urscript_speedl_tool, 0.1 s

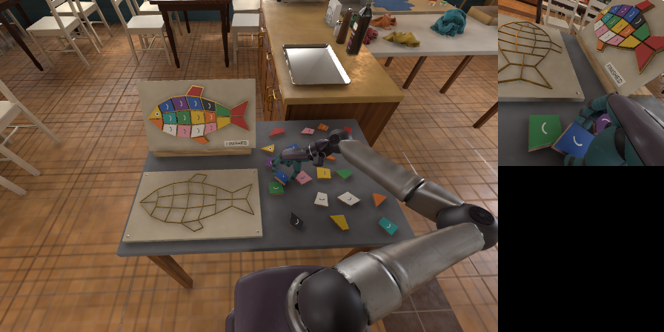R 127 676 488, -23 95 -21, -86 -10 50, 45, tips 15 18 125, 23 78 126, 7 77 125, -10 40 66, -22 39 60. Base. Head -3 52. Camera 704, 0 79 62, 100 0 0

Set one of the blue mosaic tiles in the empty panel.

speedl(in_tool([0.000, 0.000, 0.000, 0.00, 0.00, 0.00]), a=5)
rq_move(146)
set_thumb([0.000, -0.048, 0.000])
set_index([0.000, -0.021, 0.000])
set_middle([0.000, 0.034, 0.000])
set_ring([0.000, 0.000, 0.000])
set_little([0.000, 0.000, 0.000])
set_base([0.000, 0.000, 0.00])
set_head([0.00, 0.00])
